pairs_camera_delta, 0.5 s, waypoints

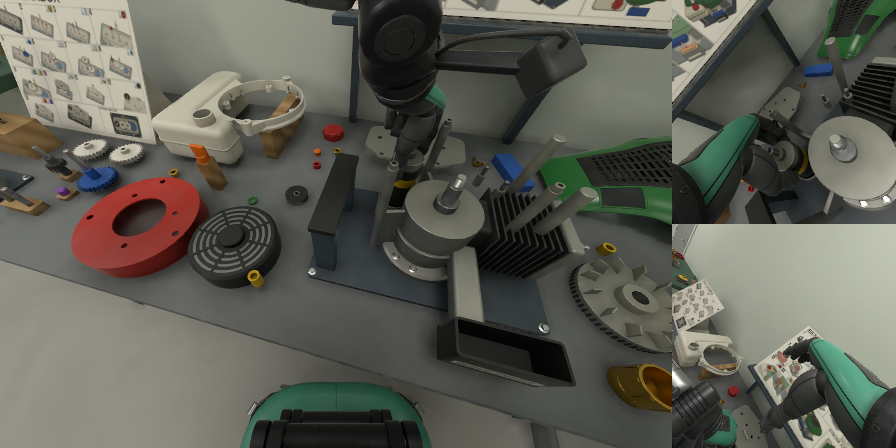R 115 -257 65, -21 14 97, -37 -93 6, 96, tips 15 -12 123, 21 106 124, 4 106 125, -13 107 122, -28 104 102. L 108 -95 344, -1 59 81, -57 66 -49, 40, tips 15 -18 124, 24 -73 125, 6 -73 125, -10 -43 56, -22 -41 51. Base. Head 0 35. Camera 361, 0 -58 -81

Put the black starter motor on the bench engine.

R: position x=+0 y=+0 z=+0 thumb thumb_x=+0 thumb_y=+0 thumb_z=+0 index index_x=+0 index_y=+0 index_z=+0 middle middle_x=+0 middle_y=+0 middle_z=+0 ring ring_x=+0 ring_y=+0 ring_z=+0 little little_x=+0 little_y=+0 little_z=+0 | L: position x=-1 y=+7 z=+8 grip=-14 thumb thumb_x=+5 thumb_y=-42 thumb_z=-16 index index_x=-2 index_y=+21 index_z=-6 middle middle_x=-1 middle_y=+21 middle_z=-8 ring ring_x=+0 ring_y=+0 ring_z=+0 little little_x=+1 little_y=+1 little_z=+1 | base forward=+0 left=+0 turn_left=+0.0 | head pan=+0.1 tilt=+0.0
